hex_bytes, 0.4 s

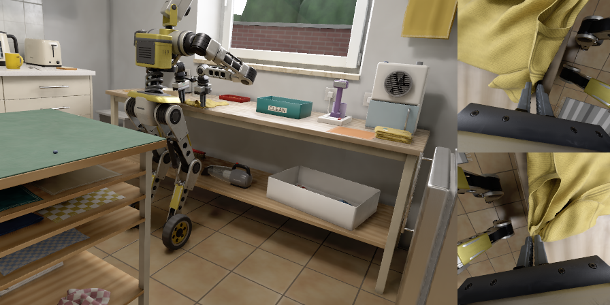R -131 313 2078, 5 98 18, 53 -17 83, 6. L -273 318 2217, 13 98 12, -52 17 -84, 11. Base. Camera 1121, 2 28 96, 100 -8 0

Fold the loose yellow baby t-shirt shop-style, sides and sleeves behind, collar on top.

7FA7C0803800800800D2880A8397F5800800800D2A800800800
